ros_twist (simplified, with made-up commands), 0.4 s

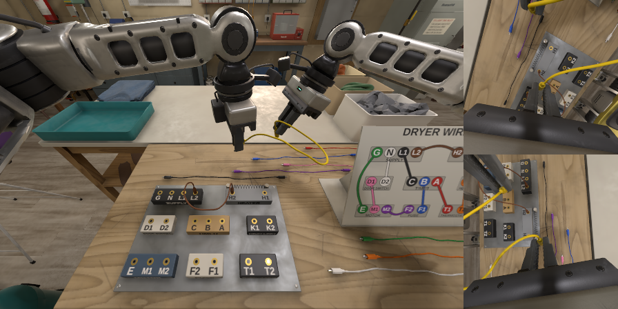R 473 -131 1047, -6 41 -91, 99 16 1, 11. L 403 -14 1053, 2 -7 -100, -97 -24 0, 11. Base. Head 0 45. Camera 121 0 1296, 71 0 -71, 0 -100 0

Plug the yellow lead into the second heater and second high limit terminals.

right_twist: {linear: {x: -0.138, y: 0.023, z: -0.067}, angular: {x: 0.59, y: 0.05, z: -0.30}}
right_gripper: {position: 0.000}
left_twist: {linear: {x: -0.192, y: -0.172, z: -0.067}, angular: {x: -0.60, y: -0.25, z: 0.55}}
left_gripper: {position: 0.000}
cmd_vel: {linear: {x: 0.000, y: 0.000}, angular: {z: 0.000}}
head: {pan: 0.00, tilt: 0.00}
